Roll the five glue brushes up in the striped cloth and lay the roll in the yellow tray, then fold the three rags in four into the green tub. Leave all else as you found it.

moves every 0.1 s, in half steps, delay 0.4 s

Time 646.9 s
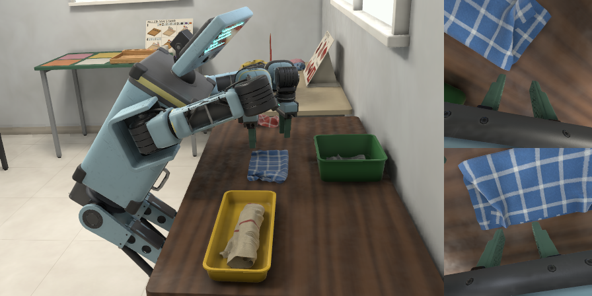C521 R520648639504600499488500401045e518583562 L548647657496600501479498598040e533606731

R505512521500500498500 L493512477500520502500
R503506512 L495506489500510500500
hold
hold
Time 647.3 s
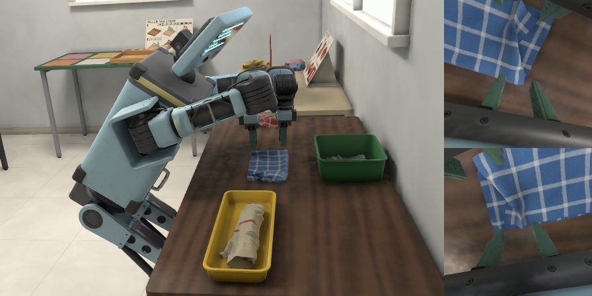C521 R521652647504600500488500401045e520584571 L545652649495600501504500600040e535608725

hold
R501510498500500498500 L498514500500500502506
R505524497499500496500 L496526501501502504500
R505530497499500496500 L496530501499502504500
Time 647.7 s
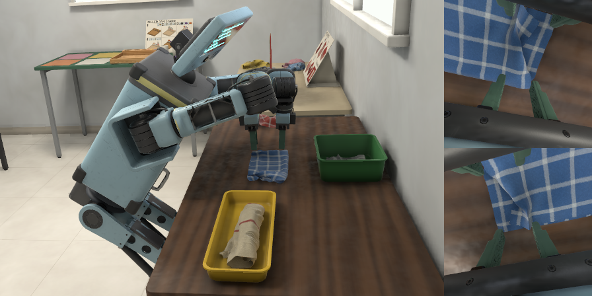C521 R521654649505600499488500401045e520585574 L544653647495600501511500599040e536609722

R505528495499500496500 L496528501499500504500
R501516498 L496518501
hold
R500500500
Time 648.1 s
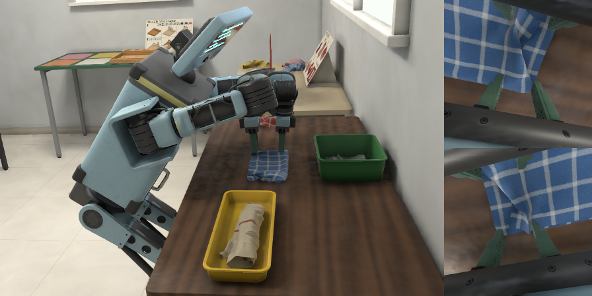C521 R522657649507600499488500401045e521586574 L544656647493600501512500599046e536611722

hold
L500500500
R502502500 L500502500
R502506500 L498506500
R500506500 L498508500
R500506500 L500508500
R500506500 L500506500
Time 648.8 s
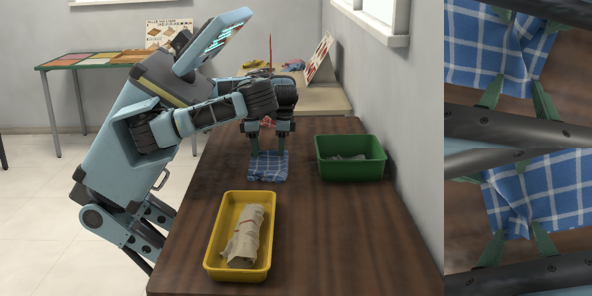C521 R522660648508600499488500401045e521588574 L543659647491600501512500599046e535613723

R500506500 L500506500
R500504500
hold
L500504500500500500497
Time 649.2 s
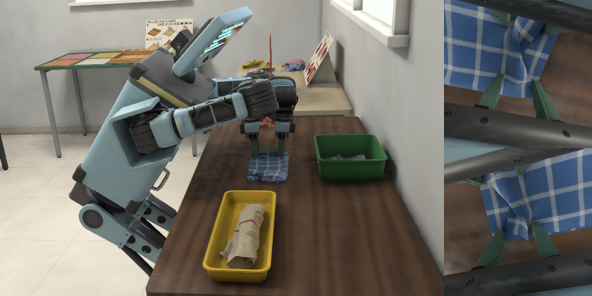C521 R523661648508600499488500401045e521589574 L543661647491600501512500599046e535614723

L500504500500500500490
L500504500500500502505
L500504500500500502509
hold
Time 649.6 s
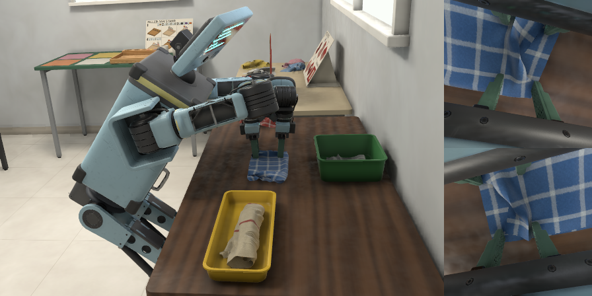C521 R523661648509600499488500401045e521589574 L543661647492600501512500599046e535614723

hold
R500504500502500500493 L500504498500500500493
R501504494 L499506494
R499506488500500500493 L497506488500500500493
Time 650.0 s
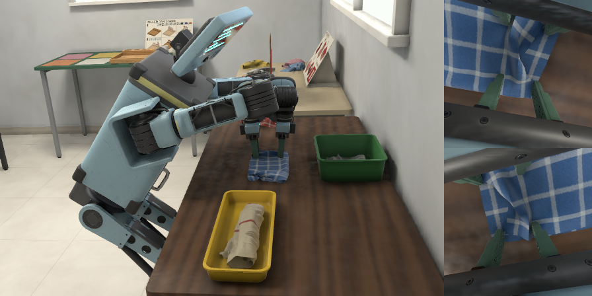C521 R523661648508600499488500401045e521589574 L543661647491600501512500599046e535614722

R498506484500500500493 L498506484
R498506482 L498506484498500500493
R498506482500500500493 L498506484
R498508484 L498506484500500502493
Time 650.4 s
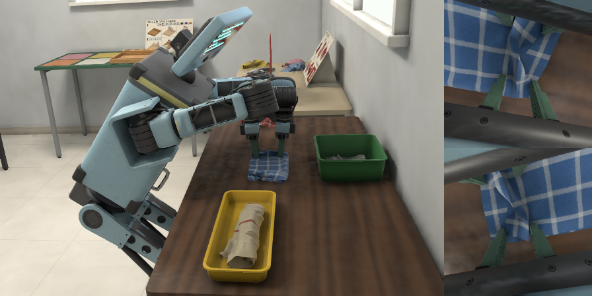C521 R523661648509600499488500401038e521589573 L543661646492600501512500599033e535614722

R500508490500500500493 L499508488
L499508494500500500493
R501506498500500500493
L500508500498500500495
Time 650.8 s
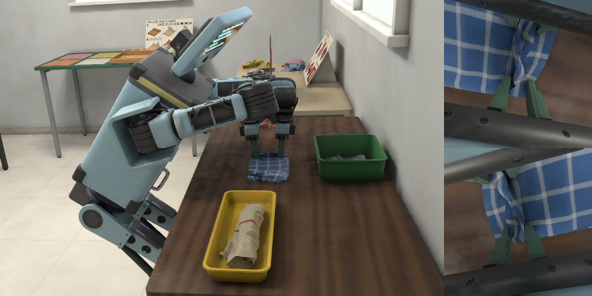C521 R522661644509600499488500401024e521589570 L543661643492600501512500599020e536614719

R500506498500500500496
L500508500500500502497
R500506498500500502497
L500508502500500502497
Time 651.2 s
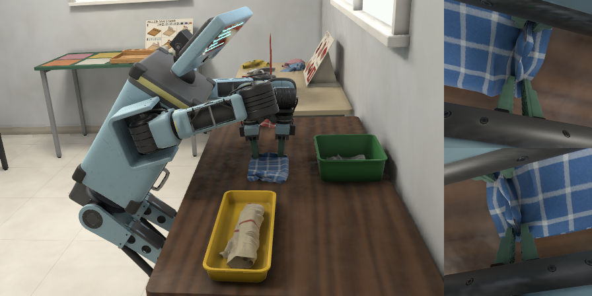C521 R522661644509600499488500401011e521589569 L543661642492600501512500599009e537614718

hold
L500506502
R501494498500498498500 L500494500500500502504
R501480498500498498504 L500480500500498502500
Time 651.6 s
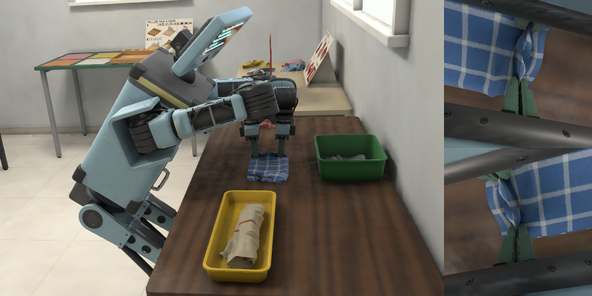C521 R522661644509600499488500401005e521589569 L543661642492600501512500599002e537615718

R501460496500496498500 L501460496500496502500
R500446492500494498500 L501444494500496502500
R501442485500490498500 L502440491500490502500
R503442479500484498500 L502444489500484502500e502466489
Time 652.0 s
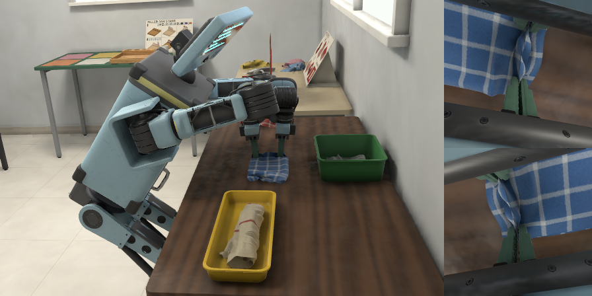C521 R522660643509600499489500401006e521589569 L543660642491600501512500599002e537614718

R503444477500480498500 L502446489500482502500e500452490
R503444477500482498500 L501446487500482502500e498446490
R503446477500484498500 L503444487499482502500e497454488
R504446474500482498500 L504444489499482502500e497464488
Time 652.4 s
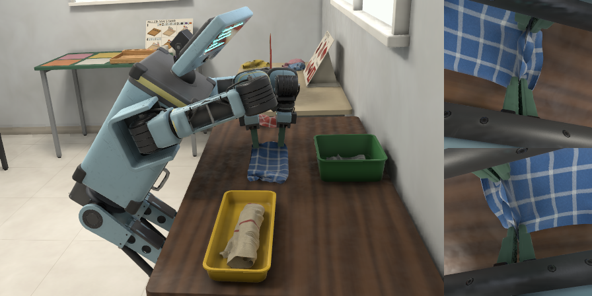C521 R523649641511599500495500400005e519584566 L543648640489599501505500600002e537609716

R506446474498478499500 L504446489498478500500e498466490
R508448473498476499500 L504448489500474500500
R510448473498472499500e483482473 L504448491498472500500
R510448473500470498500 L504448491498470500500e491458496
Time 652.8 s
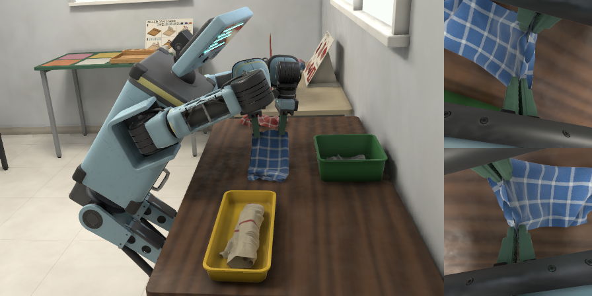C521 R523637636512599501508500400005e516579559 L543636638488599499492500600002e537599713

R510448475500470498500 L504446493498470500500e486448501
R510448473498472499500 L502448491498470500500e487454497
R512448472498470499500 L504448491498470500500e487464499
R514448472498470499500 L506448490498470499500
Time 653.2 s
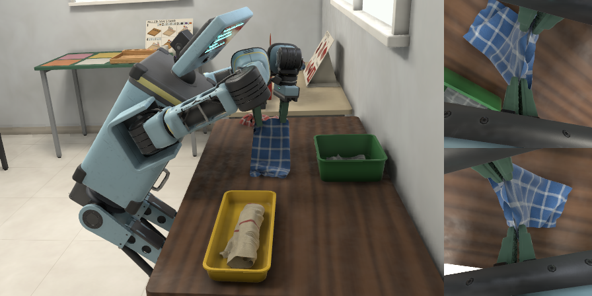C521 R525625630513599502528499404005e513575553 L544625636488599495473501596002e536592711

R517450469498470499500 L506452490498470499500
R522454470498470499500 L506456490498468500500
R523464474498468499500 L508462490498466500500
R523472476500466498500 L508468492498466499500
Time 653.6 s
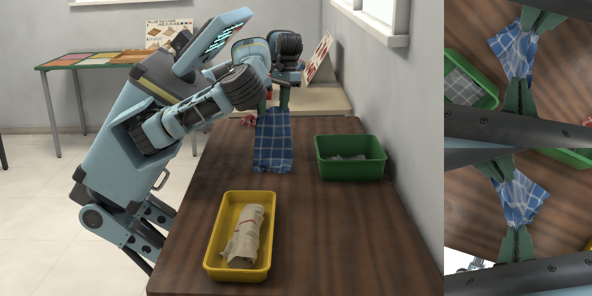C521 R527614624513599505548497412005e510573547 L545613634489599491452502587002e533583711

R524476478499466496500 L508476492497466497500
R526478478497466497500 L510478489497466497500e489476496
R527480477497466497500 L510480489500466498500e490478492
R529480477497466497500 L510480489500466498500e495488489
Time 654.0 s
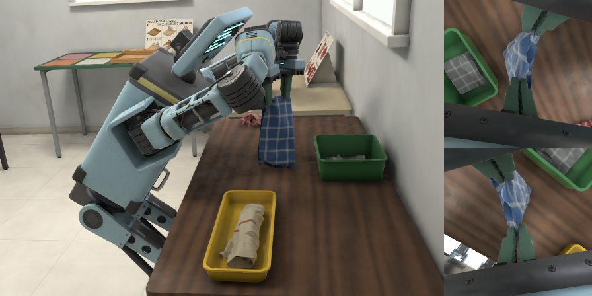C521 R532605618513599506567496426005e508573543 L546604632492599488432504573002e531577709

R530484479499466496500 L510484491497466497500
R530488480498466499500 L513488493497466497500
R532490480498466499500 L515490492499466496500
R535494482499468496500e501506498 L516494490500468498500
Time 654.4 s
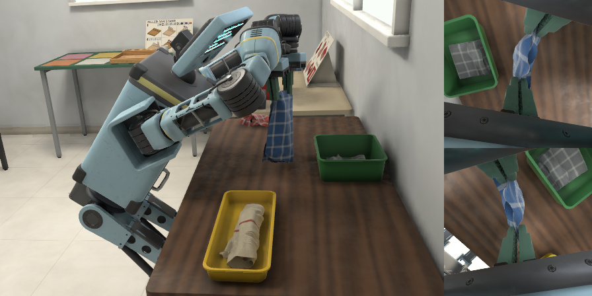C521 R538600613513599508584493446005e508575541 L548599630498599485415506553002e529573708

R543504482499472494500e501506498 L524504490499470496500
R550512484499476494500 L531514491499474494500
R543516490499480496500 L527516494499478496500
R531514493499484496500 L520514497500484498500
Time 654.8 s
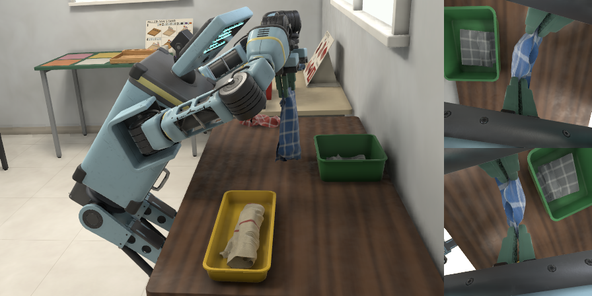C521 R545597609512599511595492468005e509577540 L551597628504599484405509530002e528571706

R516508496 L510508498500492498500
R504502499
R500500500 L500500500
hold
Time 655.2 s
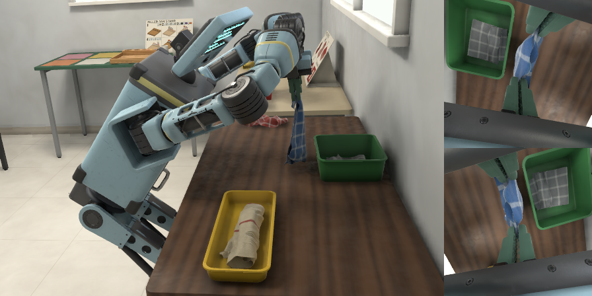C521 R554600606513598512598489485005e510579540 L557599626509598485401511512002e528570704

hold
hold
hold
hold
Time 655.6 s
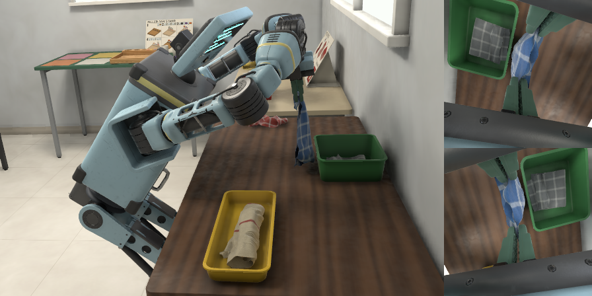C521 R555600605514598512598488487005e510580540 L558600626510598485401512510002e528571704

hold
hold
hold
hold
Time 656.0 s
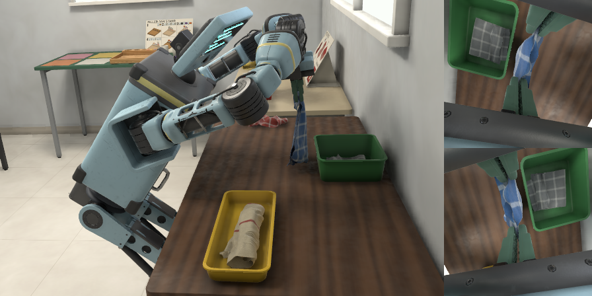C521 R555600605514598512598488487005e510580540 L558600626510598485401512510002e528571704

hold
hold
hold
R502500500
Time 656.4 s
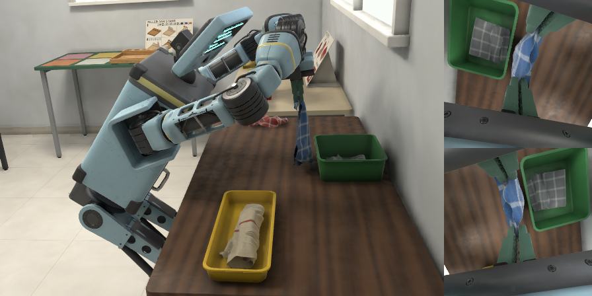C521 R555600605514598512598488487005e510580540 L558600626510598485401512510002e528571704

R506506499 L506506501
R512512499 L513512501500500498500
R524518496500500498500 L525518500499500496500
R532518497499500496500 L533518498499498494500
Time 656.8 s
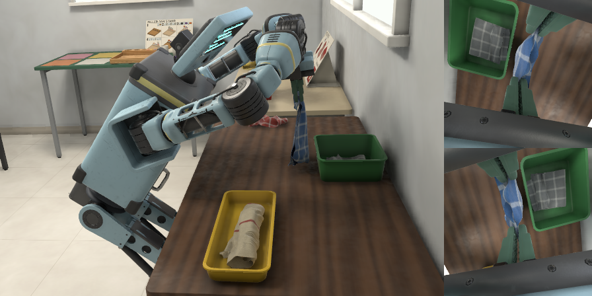C521 R555600605514598512598488487005e510580540 L558600626510598485401512510002e528571704

R538516495501500494500 L536514496499498494500e503504493
R540510495500500492500 L538510495500498492500e500498490
R542508494498502490500 L540508495500498492500
R540506495498502492500 L542508496498500492500
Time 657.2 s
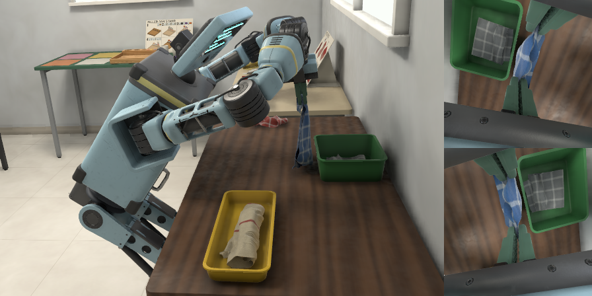C521 R559603605515598512598487487005e511582541 L561603626512598484401514510002e529572704

R540508495500502492500 L542508496498500492500
R542508494500500492500 L542508496500498492500
R542508494498500492500 L540508495500498492500
R540508495498502492500 L540508495498498492500
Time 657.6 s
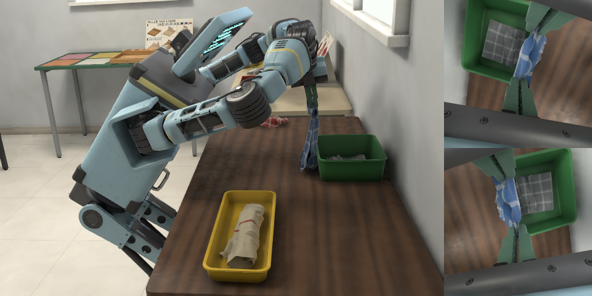C521 R567606604520597511597481486005e512583542 L570605625517597484402519509002e530573702

R540510495498502492500e502500508 L540510497498500492500
R540512497500500492500 L540512495500500492500
R538514495500500492500 L538514495500498492500
R538516495500502492500 L538516495498498492500
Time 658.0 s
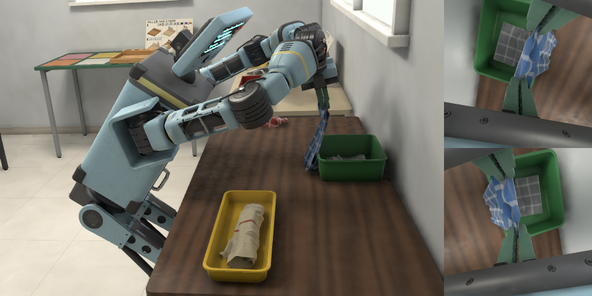C521 R576607603525596510596476486005e514585545 L579607624523596484403524508002e531575699

R538518495498502492500 L536518496498500492500
R536520496498500492500 L536520496500498492500e501508487
R534522496498500492500 L534522496500498492500e501504487
R532524495500502492500 L534522496498498492500
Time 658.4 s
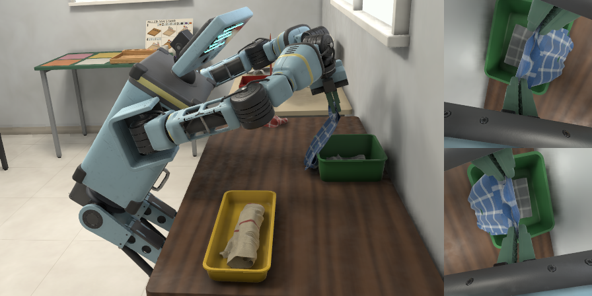C521 R585610602531595510595471485005e515586547 L587609623528594483405530507002e532578696

R532524497500502492500 L532526497498500492500
R532526497498502492500 L532528497500500492500
R530528497498500492500 L530528495501500494500
R528530495500500492500 L528528497499498494500
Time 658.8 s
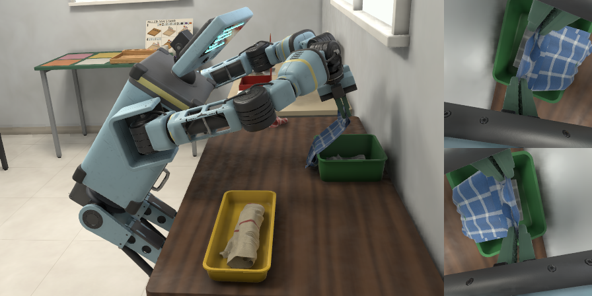C521 R592615601536593509593466485005e517588549 L595614622533593483406535506002e532580693

R526530496500502492500 L526532498498498492500
R526532496499502494500 L526532498498498492500
R524532498499500494500 L524532496499500494500
R524532498499500494500e503514503 L524532496501500494500
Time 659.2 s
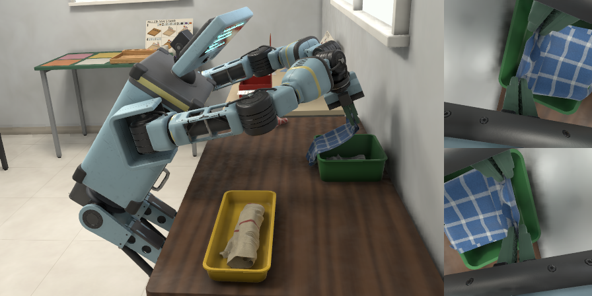C521 R599621600541591508590461484005e518592550 L602620621538591483408539506002e533584691

R524532496499502494500e503508505 L522532497501500494500
R522530497e504514507 L522532497
R518524498501500498500e503512505 L518524498
R514520497501500498500e502514501 L512522499500498498500
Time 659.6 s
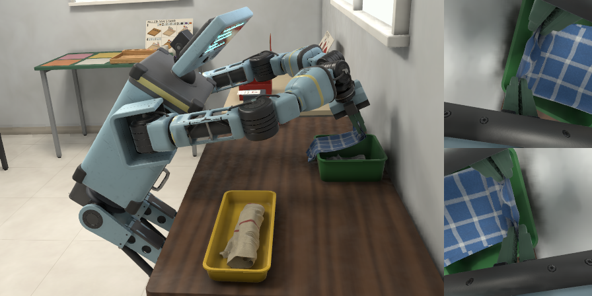C521 R605628600545589507588456484005e519596551 L607627620542589482410544504002e535588690

R508508498e502508501
Re500502500
hold
R498500500 L500500500
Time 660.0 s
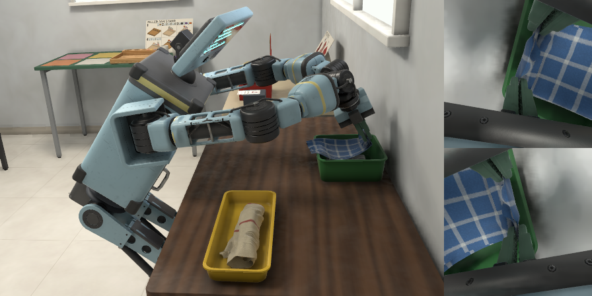C521 R609633599547588507587454483005e520598552 L611633620544588482411546504002e535592687

hold
hold
hold
hold
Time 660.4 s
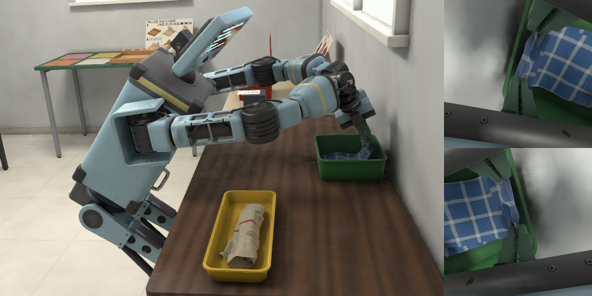C521 R609634599548587507587454483005e520599553 L612633620545587482412547503002e536593687

R506492499 L506492499
R512486497 L512486499
R514482499 L514484499
R514484499498500499500 L514484499
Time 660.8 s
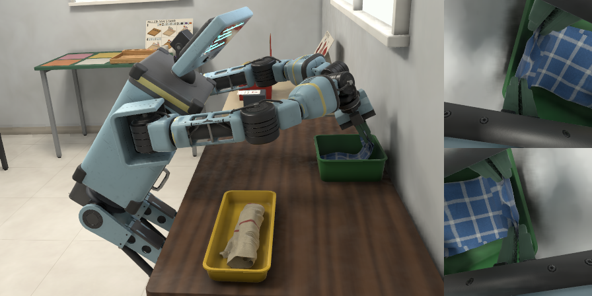C521 R609634599548588507587454483005e520599552 L612634620545587482412546503002e536593687

R508490498
hold
hold
hold
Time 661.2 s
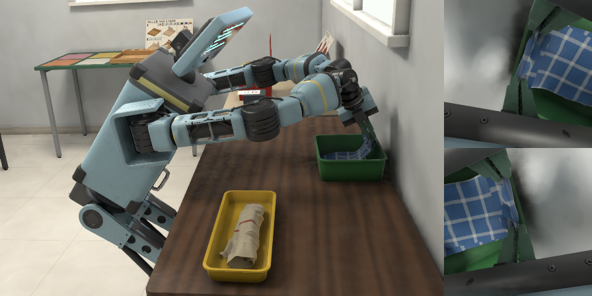C521 R612631599548588507587454483005e521598555 L614631620545587482411546504002e535593684

hold
R506490501501500498500 L506488501500500498500
R510478500501502494500 L510478500501500494500
R512474499499502494500 L510474498500500492500
R510476498499500494500 L510478498499500494500
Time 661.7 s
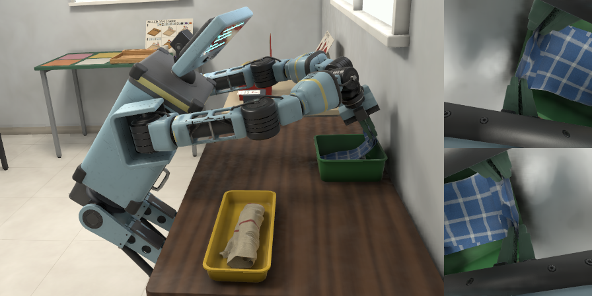C521 R612631599548587506587453484005e521597556 L615630619545587482412547504002e535592682

R506486499 L508486500499500496500
R502496500
hold
L500500500
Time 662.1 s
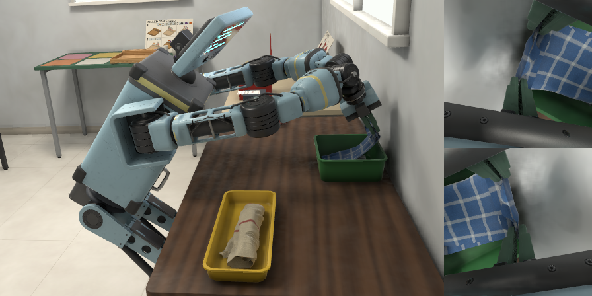C521 R614627598551586506585450483005e521596557 L617626619549585482413550504002e534591681

hold
hold
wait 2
L500502500
R494508501 L494508501500500502500
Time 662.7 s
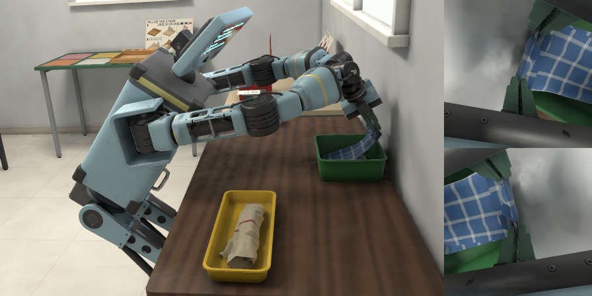C521 R615625598552585506585449483005e521595558 L617625619550585482414551503002e534591681

R486516501501500504500 L486516503501500504500
R480526501501500506500 L478526503502500508500
R472532503502500508500 L474534502500500510500
R468538503500500510500 L470538503500502510500e506506527
R466536506501500512500 L466536506501502512500e506504525
R465532506503498514500 L465532506501502514500e503502522
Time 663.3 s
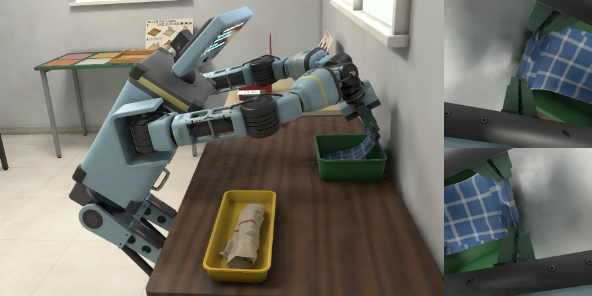C521 R613627599551586506585450483005e521596556 L616626619548586482413550504002e534591682

R463532507503500514500 L464532504503504514500e503508520
R462530505501500514500 L462532505503504514500
R462534505502500516500 L462534505502504516500
R463532507502500518500 L463532507502504518500
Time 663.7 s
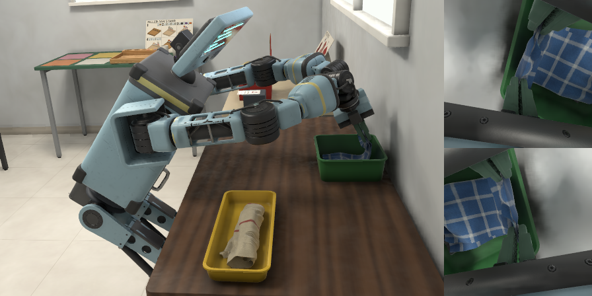C521 R607635599545589507588457483005e520600552 L610634620541589482410543505002e536592688

R463532507503500520500 L463532507502506518500
R462532505503498520500e499508494 L462534505503506520500
R462532505502498518500 L465534506503504520500
R463534507504498518500 L464534504502502518500e503510503
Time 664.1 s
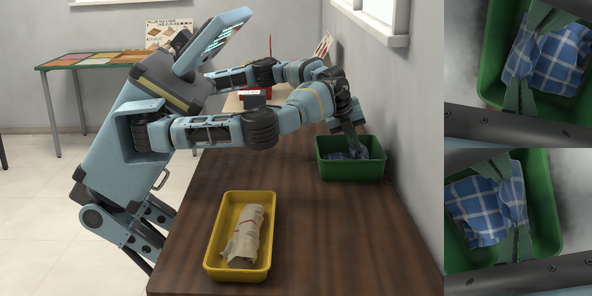C521 R599641601536593509592466482005e519602549 L601641621531593483406533508002e537595692

R465532506504498518500 L465530506504502516500
R472528505501498514500 L472526505503502514500
R482520502500498510500 L480520503501502512500
R490510502 L490512502
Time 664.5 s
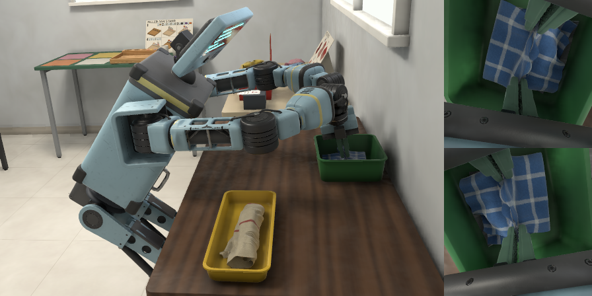C521 R591649602522597510596480482005e519605548 L593648622517597484403519512002e537599693

R496504501500500502500
hold
hold
R498496499502490508500 L492498500503494505500
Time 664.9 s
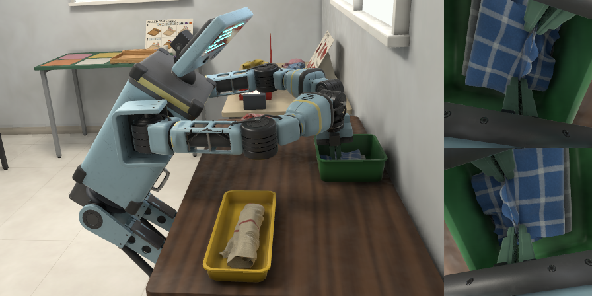C521 R584654603512599512598490484005e519608547 L587654623507599485401509513002e538601694

R496492499503482514500 L484494502503486512500
R494496499502478516500 L482498500501484514500
R494504501500480516500 L482504502502484516500
R496504501500488510500
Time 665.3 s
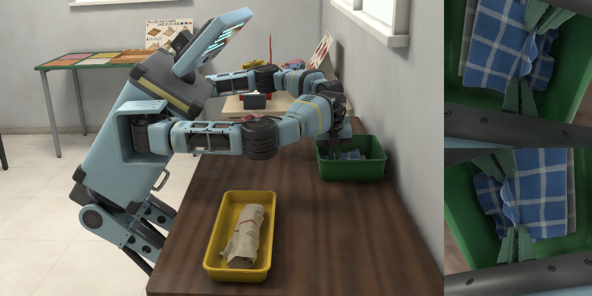C521 R584655603511599512598491484005e519608547 L587654624506599485401508514002e538601695

hold
hold
R500500500 L498500500
hold
